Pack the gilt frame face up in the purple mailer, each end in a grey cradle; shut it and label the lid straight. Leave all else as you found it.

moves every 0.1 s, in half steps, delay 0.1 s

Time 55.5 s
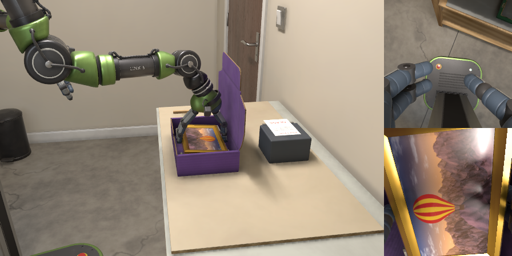C525 R509620485490600499401490488122t500431646i512570647m488570647e418550452 L399595521528595515539503408036t500527646i512474646m488474646e308533581

R498512499501500492500
R494514498501500492500
R494514499502500490500
R494514499502500490500t500517504i500485504m500484504
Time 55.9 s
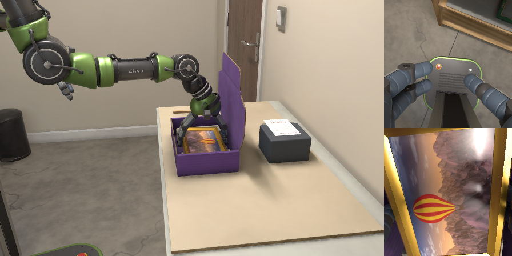C525 R509623485494600500401494488122t500431646i512570647m488570647e416551451 L399595521528595515540503408036t500527646i512474646m488474646e308533581

R494510498t500506502i500495502m500495502
R496506498t500499500i500501500m500501500
R498502499501500498500t500498500i500502500m500502500
R498500499
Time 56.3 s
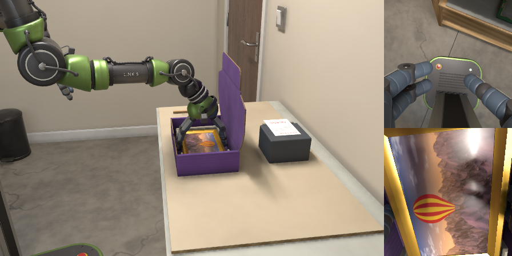C525 R509625485498600500401498488126t500429646i512571647m488571647e414551451 L399595521528595515539503408036t500527646i512474646m488474646e308533580

hold
hold
R498490499
R498480499
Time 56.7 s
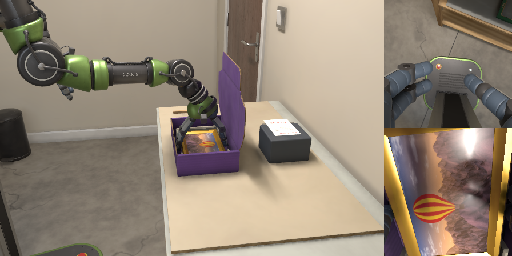C525 R509624486499600500401499488126t500428646i512573647m488573647e414551451 L399595521528595515540503408036t500527646i512474646m488474646e308533580

R498460499
R496442498t500504500i500496500m500496500 L501498498
R497424497500502500500t500511500i500489500m500488500 L513494495504504500500
R495416496502506501500t500511500i500489500 L531490489510512498500
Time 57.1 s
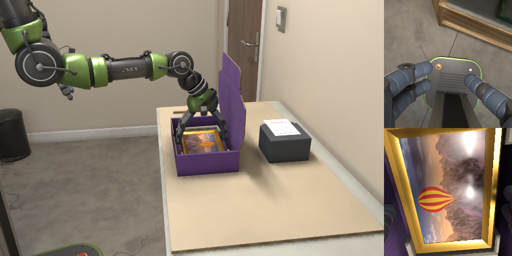C525 R508616486499600501401499488118t500433646i512567647m488567647e412551450 L400594521528595515539503408036t500527646i512474646m488474646e308533580

R492424492509518504500t500510499i500490499m500489499 L561480478518522494500
R486444487518530510500t500510499i500490499m500489499 L589472469525532493500
R478470484527546514500t500511500i500489500m500489500 L612466463530540491500
R474492480532558518500t500512500i500488500m500487500 L622462459532544492500
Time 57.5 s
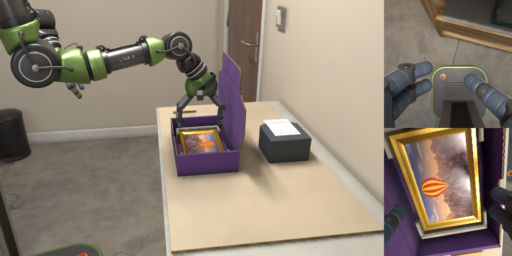C525 R506605484495599510400495504090t500446645i512554646m488553646e411552449 L414590517535591522523514404036t500527646i512474646m488474646e319542570

R471500481535564519500t500512500i500488500m500487500 L626460460532546492500
R473500482537566520500t500512500i500488500m500488500 L626458460532546492500
R476494485534568521500t500512500i500488500m500488500 L625458462532546492500
R477490488534568521500t500512500i500488500m500489500 L624458464534546493500
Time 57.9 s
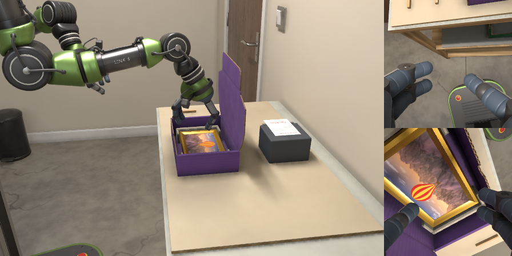C525 R502605482492594534410479539061t500461646i512540647m488538646e407552446 L436584511546584528498533405036t500527646i512474646m488474646e339551555

R479486489534568521500t500504500i500497500m500497500 L624458464534546493500
R478484491534568521500t500513497i500490498m500490498 L624458464534546493500
R476482490534568521500t500501500i500499500m500499500 L624456464532546492500
R476480490532568522500t500509498i500493499m500493499 L624456464531546494500
